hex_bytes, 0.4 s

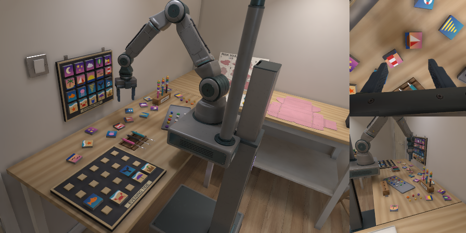R -223 579 1214, 0 100 0, 90 0 44, 70. Base. Camera 1536, 5 48 87, 100 -9 0

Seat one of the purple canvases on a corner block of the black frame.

A76CD696E807801A0D5C2800800800
